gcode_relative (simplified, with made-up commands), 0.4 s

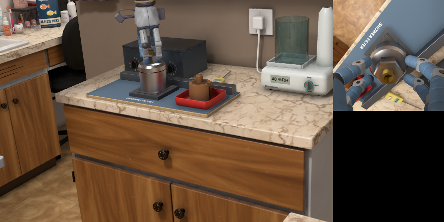R 842 -280 127, 1 0 -100, 71 70 0, 55, tips 18 -35 146, 18 36 146, -18 35 147, -18 -36 146. Camera -345 -1205 517, 75 56 -35, 57 -82 -8

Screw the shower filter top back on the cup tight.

G91 G1 X0.0 Y0.0 Z0.0 A0.1 B0.0 C0.7 S48.6
M100 (thumb) 0.0 4.7 1.0
M100 (index) 0.0 -4.8 1.0
M100 (middle) 0.0 -5.9 0.5
M100 (ring) 0.0 5.1 1.0
